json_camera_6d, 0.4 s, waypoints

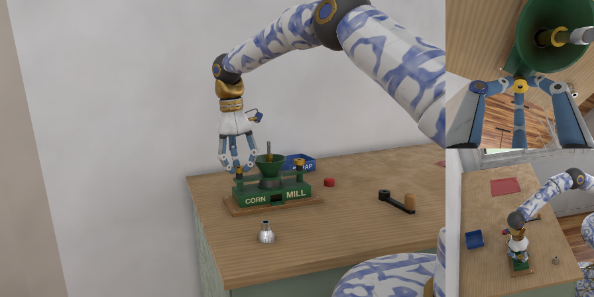R 40 48 890, 12 97 23, 16 21 -96, 23, tips 0 -19 146, 17 11 146, -17 8 146. Base. Camera 369, -8 -97 -23
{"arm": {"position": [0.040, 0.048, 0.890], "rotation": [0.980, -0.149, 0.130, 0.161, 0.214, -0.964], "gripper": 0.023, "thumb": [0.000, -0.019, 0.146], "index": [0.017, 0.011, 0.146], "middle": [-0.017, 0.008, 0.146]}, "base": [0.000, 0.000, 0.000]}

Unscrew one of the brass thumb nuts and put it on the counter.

{"arm": {"position": [0.042, 0.043, 0.889], "rotation": [0.879, 0.010, -0.477, -0.463, 0.263, -0.846], "gripper": 0.027, "thumb": [0.000, -0.022, 0.146], "index": [0.018, 0.013, 0.147], "middle": [-0.019, 0.010, 0.146]}, "base": [0.000, 0.000, -0.001]}
